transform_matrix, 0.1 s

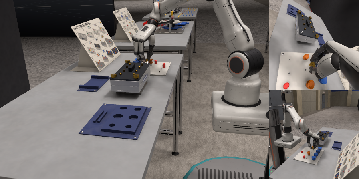R 557 -274 66, 0 0 -100, 59 81 0, 17, tips 22 47 176, 33 86 178, 9 84 177, -14 58 85, -30 57 77. Base. Camera 252 1203 468, 23 -90 -37, -97 -23 -4
matrix: -0.807 0.591 0.003 0.557 0.591 0.807 -0.002 -0.274 -0.004 0.000 -1.000 0.066; gripper: 0.017; thumb: 0.022 0.047 0.176; index: 0.033 0.086 0.178; middle: 0.009 0.084 0.177; ring: -0.014 0.058 0.085; little: -0.030 0.057 0.077
base: 0.000 0.000 0.000

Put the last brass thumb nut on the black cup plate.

matrix: -0.738 0.674 0.002 0.554 0.674 0.738 -0.002 -0.263 -0.002 0.000 -1.000 0.104; gripper: 0.003; thumb: 0.022 0.057 0.173; index: 0.032 0.080 0.177; middle: 0.009 0.080 0.176; ring: -0.014 0.058 0.082; little: -0.030 0.058 0.074
